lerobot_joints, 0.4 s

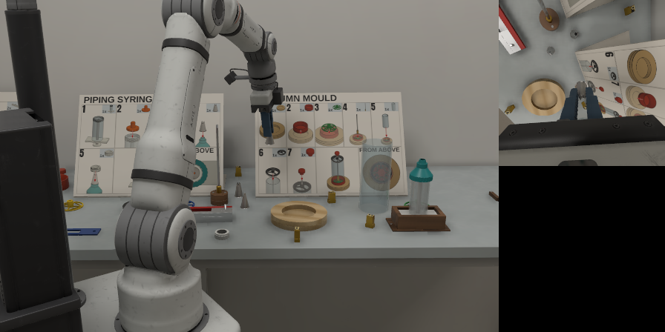R joints -37 21 90 -2 57 86, 530 351 1061, 18 10 -98, 72 66 20, 12. Torso joints 448. Base. Camera -260 -798 1405, 51 81 -30, 84 -54 -1
{"j1.pos": -37.5, "j2.pos": 21.4, "j3.pos": 89.7, "j4.pos": -2.1, "j5.pos": 56.9, "j6.pos": 86.2, "grip.pos": 11, "t1.pos": 448.4, "forward.pos": 0.0, "left.pos": 0.0, "turn_left.pos": 0.0}

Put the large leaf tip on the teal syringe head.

{"j1.pos": -29.8, "j2.pos": 20.3, "j3.pos": 87.9, "j4.pos": -4.1, "j5.pos": 63.6, "j6.pos": 97.5, "grip.pos": 8, "t1.pos": 448.4, "forward.pos": 0.2, "left.pos": 0.0, "turn_left.pos": 0.0}
